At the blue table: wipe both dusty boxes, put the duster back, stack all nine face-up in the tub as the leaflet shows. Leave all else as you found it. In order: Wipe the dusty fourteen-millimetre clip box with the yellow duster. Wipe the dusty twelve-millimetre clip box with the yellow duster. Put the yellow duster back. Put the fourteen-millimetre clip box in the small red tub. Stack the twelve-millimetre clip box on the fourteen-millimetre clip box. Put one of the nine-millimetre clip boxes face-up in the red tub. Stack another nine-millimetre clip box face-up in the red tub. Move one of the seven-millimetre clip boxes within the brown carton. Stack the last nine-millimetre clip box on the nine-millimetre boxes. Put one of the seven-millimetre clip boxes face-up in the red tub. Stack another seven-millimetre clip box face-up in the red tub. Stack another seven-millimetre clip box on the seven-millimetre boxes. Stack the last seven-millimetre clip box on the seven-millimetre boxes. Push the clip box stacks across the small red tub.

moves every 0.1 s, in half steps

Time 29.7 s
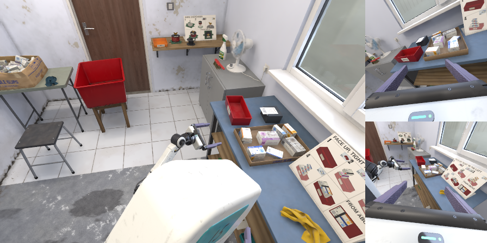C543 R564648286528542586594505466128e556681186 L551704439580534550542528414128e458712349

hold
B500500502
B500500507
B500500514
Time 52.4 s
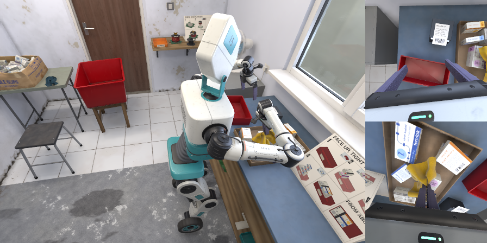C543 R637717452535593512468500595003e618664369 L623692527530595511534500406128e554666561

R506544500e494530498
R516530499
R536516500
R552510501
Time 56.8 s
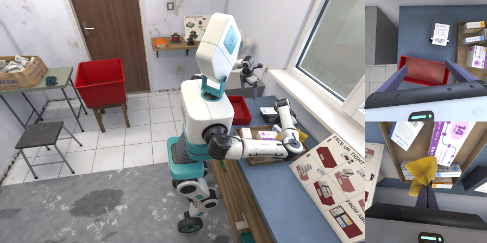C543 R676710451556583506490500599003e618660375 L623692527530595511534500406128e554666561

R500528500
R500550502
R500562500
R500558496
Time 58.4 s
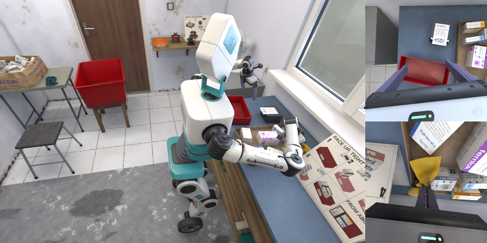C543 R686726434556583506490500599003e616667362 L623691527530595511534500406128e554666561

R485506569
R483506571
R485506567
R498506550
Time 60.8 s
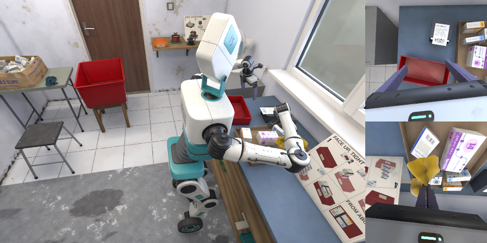C543 R666707434555583502498499600003e617658359 L623692527530595511534500406128e553666561

R426500423502522506500
R434502417500522508500
R442504421500522508500
R457504440500516506500
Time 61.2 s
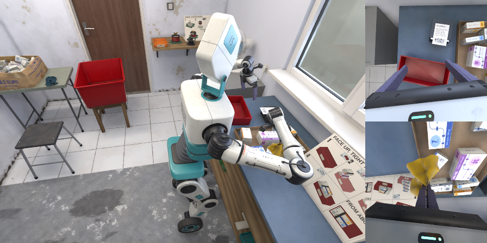C543 R651707417552586496513497599003e613659346 L623692527530595511534500406128e553666561

R472502461500510504500
R487502481
hold
R500500498498502500500
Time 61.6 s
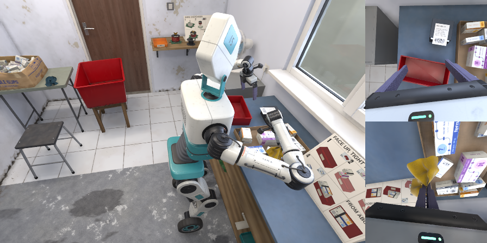C543 R648708412550586494518497598003e612659342 L623692527530595511534500406128e553666561

R500500500
hold
hold
hold
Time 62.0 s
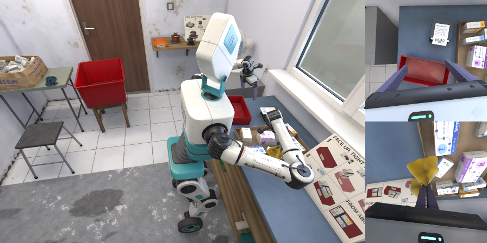C543 R648708412550586493518498598003e612659342 L623692527530595511534500406128e553666561

hold
hold
hold
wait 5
R497502514
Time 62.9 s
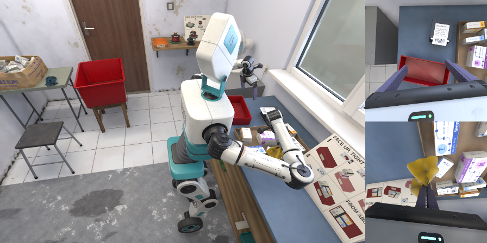C543 R647708412550586493518498598003e612659342 L623692527530595511534500406128e553666561

R494502532500502502500e514494533
R493504558500504502500e523478561
R498506578500504502500e526464577
R524506577500504502500e520474579 Le496498502
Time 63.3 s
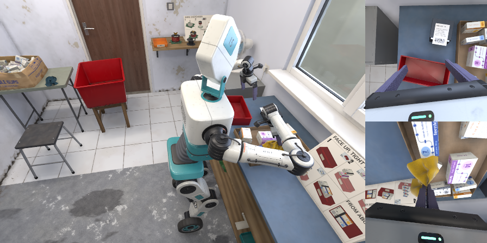C543 R647709426549587491521499598003e617655355 L623692527530595511534500406128e554667561

R555506565500504502500
R577510554500504500500
R590510546500504500500
R598504529
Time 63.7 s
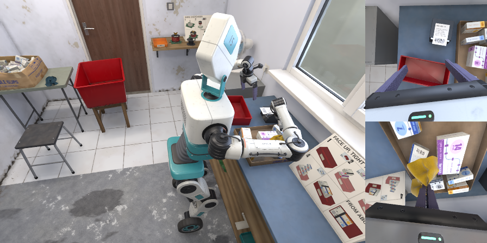C543 R665710438546588488524500597003e619653370 L623692527530595511534500406128e554666561

R601502511
R604504495502500498500
R601506487
R583522486500500498500
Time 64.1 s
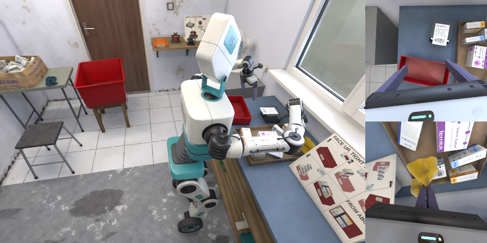C543 R686712437546588488525500597003e618653378 L623692527530595511534500406128e554666561

R559540487
R534558492
R514564495
R504554494
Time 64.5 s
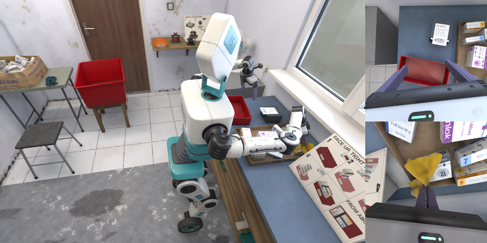C543 R693724436547588488525500597003e618658383 L623692527530595511534500406128e553666561

R503534488
R507518478
R509508470
R502508466
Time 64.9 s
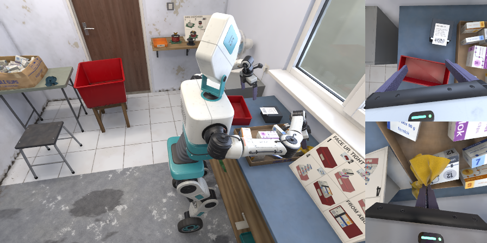C543 R694726431547587489525499597003e618660379 L623691527530595511534500406128e553666561

R495508470
R487508487
R484508505
R485508523
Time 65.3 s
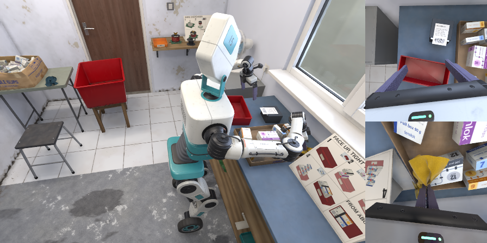C543 R692726429548587488525499597003e618660375 L623692527530595511534500406128e553666561

R490508535
R495508530
R497506520
R497496516
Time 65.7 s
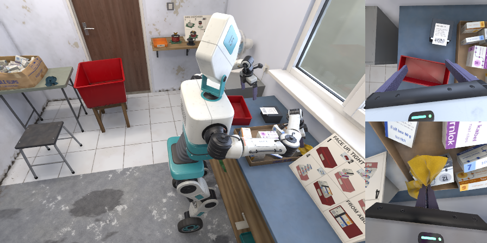C543 R691726435547587488525500597003e618660381 L623692527530595511534500406128e553666561

R497480516
R495452522
R489430529500502500500
R471430521
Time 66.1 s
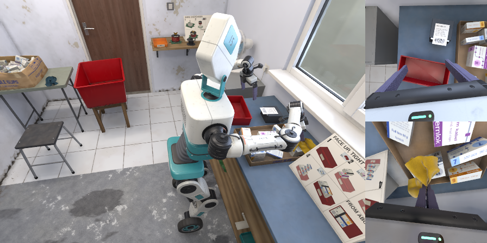C543 R689715440547587488525500597003e618655384 L623692527530595511534500406128e554666561

R448442511500504502500e501478482
R426458494
R409470482500506502500
R406476470500508502500
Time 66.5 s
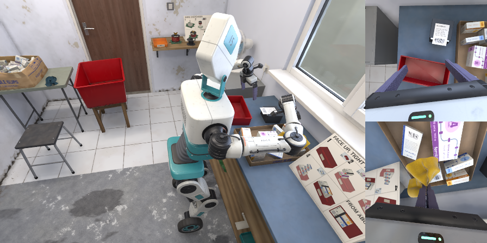C543 R671706439547588488528498596003e618651377 L623692527530595511534500406128e553666561

R410482456500510504500
R419490438500512506500
R430496423500514506500e495494432
R438500417500516506500e488480426
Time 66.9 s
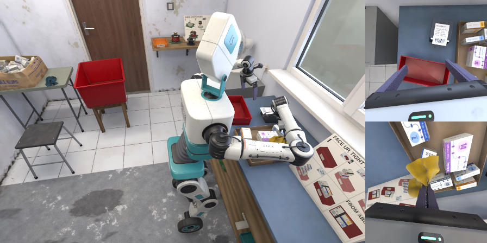C543 R656703427544588485535498594003e618650362 L623691527530595511534500406128e553666561

R444504419500516504500e485466429 Le504504498
R457504438500512504500e485472447
R472500461500508504500e490486466
R487504481
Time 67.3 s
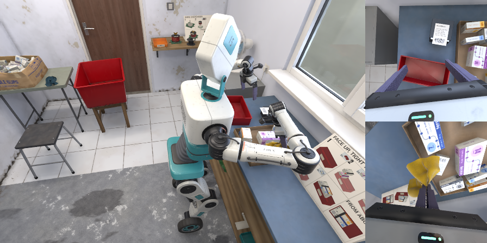C543 R647704413541589483543498590003e615645350 L623691527530595511534500406128e554667561

hold
hold
hold
hold
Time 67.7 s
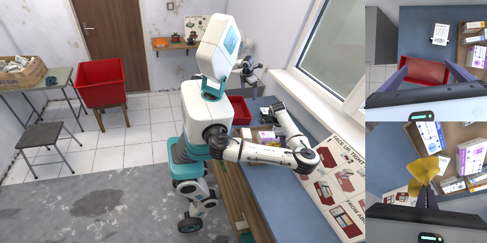C543 R646704413541590482543498590003e615645350 L623692527530595511534500406128e554667561

R500500500
hold
hold
hold
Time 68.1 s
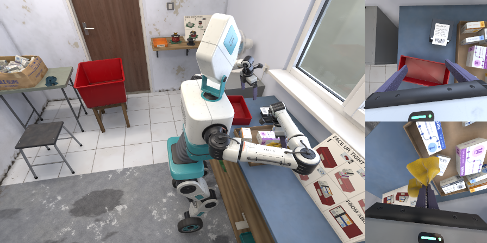C543 R646704413541590482543498590003e615645350 L623692527530595511534500406128e554667561

hold
hold
hold
R499502484500502502500 L503504488500502500497e502492500
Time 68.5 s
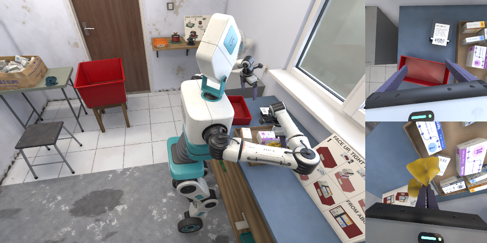C543 R646704412541590482543498590003e615645350 L623692527530595511534500406128e554667561

R500504464500506502500 L507510472500504500493e510486498
R501506436502510502500 L514518449500506500500e522486493
R502510414502514502500 L519526431500510498490e529486489
R503510400500516504500 L522528421500510498500e537484484
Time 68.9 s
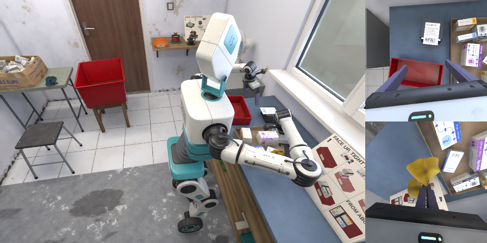C543 R647706397538591480550498586003e610646338 L626696514531595509528500404128e558663560

R501512396500516504500 L522530417500510498486e549494474
R501512394500516504500 L522530417500510498500
R503510394500518504500 L522530417500510498497
R503510394502518504500 L524530417498510498500e550500460
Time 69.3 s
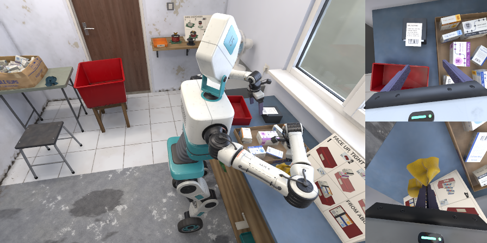C543 R647708373532592477561499579003e599648321 L631703495533594507521500402111e570664552

R501510396502516504500 L522532417498512498496e546496460
R501510396500516502500 L522530417500512498500
R501512394500516502500 L522530417500510498497
R503512394502516504500 L522530417500510498500
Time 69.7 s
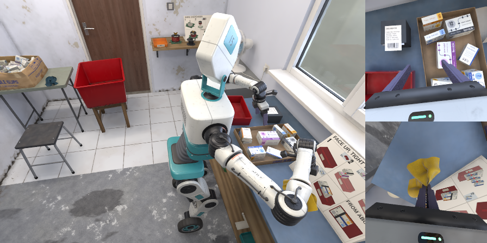C543 R647710352528593475569499573003e585650308 L636709479534594505514500401104e581666541

R503510396502516504500 L522530417500512498500
R501510400500516502500 L522530421498510498500
R502510408500516502500 L520528427498510498500
R501506430500512502500 L515520445500508498500
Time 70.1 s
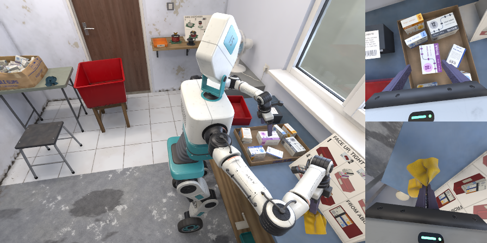C543 R648713328521594474578500563003e574651302 L641716460535594502505500400104e589669528

R500502456500506502500 L508512466500504498497
R501500480 L505504486498502498497
R502500496498502500500 L502502496498500498497
L500500500500500500500
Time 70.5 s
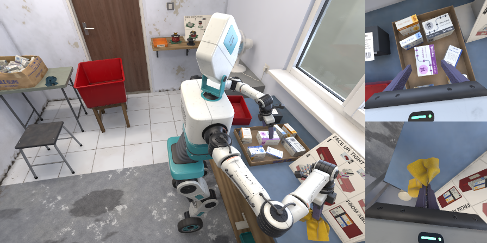C543 R648713324521594473579501561003e571651301 L642718457536593501504500400101e591670525

hold
hold
hold
hold
hold
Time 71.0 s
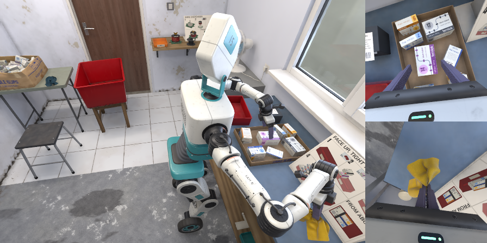C543 R648713324520594472579501561003e572651301 L642717457536593501504500400101e591670524

R500510500 L504508500
R500524500502500500500 L508520500
R500542500 L514536501
R500558500 L518548501500500498500
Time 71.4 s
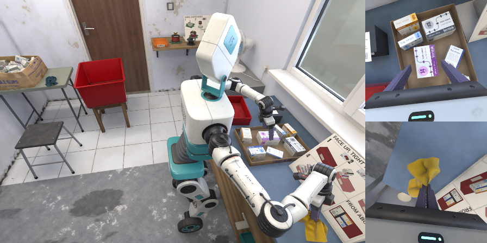C543 R648718324520594473579500561003e572652301 L644722457536593501504500400101e591671524

R500562502500500498500 L520552501
R500558502 L520550501
R498550500 L516542499
R500540500 L512532499
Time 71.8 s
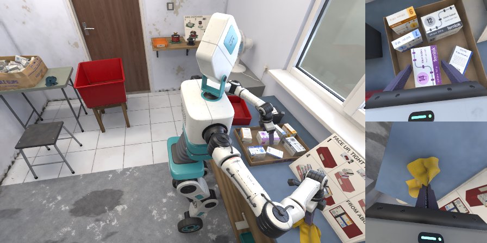C543 R648731325521594473579500562003e572654301 L648733457536593501504500400101e590676523

R500526500 L508520502
R500516500 L506510502
L502504500
hold
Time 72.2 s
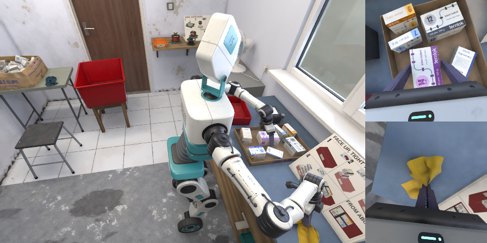C543 R648736324521594473579500562003e573655302 L649736457536593501504500400101e589677522

hold
hold
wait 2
R500500500502500500540 L500500500500500500468
R500500500502500500540
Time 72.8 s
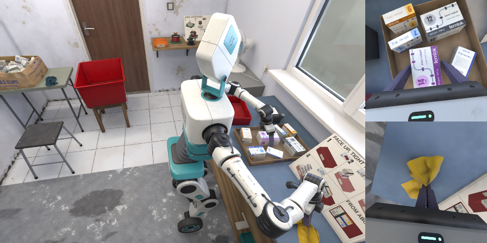C543 R648735325521594474579499562003e573655301 L649736457537593501504500400101e589677522

R500500500500500500540
R500500500498500500540
R500500500500500500540
R500500500500500500533
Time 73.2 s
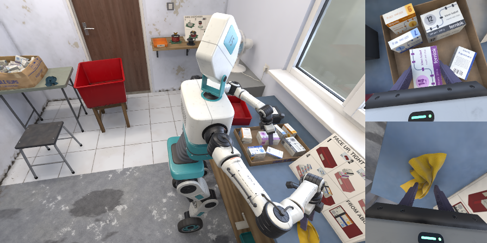C543 R648735325521594474579499562064e573655301 L649736457537593501504500400079e589677522

hold
hold
R498496500 L500496500
R498482502 L500484500
